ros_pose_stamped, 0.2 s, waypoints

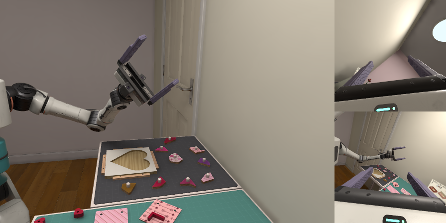R 403 -157 319, 30 95 -7, 92 -27 27, 128. L 670 270 400, 78 -30 55, -61 -19 77, 128. Base. Camera 974 -218 435, -46 84 -28, 87 49 3
right_pose: {position: {x: 0.4030, y: -0.1568, z: 0.3194}, orientation: {x: -0.525, y: -0.510, z: -0.601, w: 0.323}}
right_gripper: {position: 0.1280}
left_pose: {position: {x: 0.6705, y: 0.2703, z: 0.4001}, orientation: {x: 0.438, y: 0.183, z: 0.634, w: 0.611}}
left_gripper: {position: 0.1280}
base: {forward: 0.0000, left: 0.0000, turn_left: 0.000}

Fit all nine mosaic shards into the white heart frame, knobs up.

right_pose: {position: {x: 0.4030, y: -0.1568, z: 0.3193}, orientation: {x: -0.524, y: -0.510, z: -0.601, w: 0.323}}
left_pose: {position: {x: 0.6949, y: 0.2074, z: 0.3461}, orientation: {x: 0.531, y: 0.110, z: 0.584, w: 0.604}}
base: {forward: -0.0004, left: 0.0000, turn_left: 0.000}
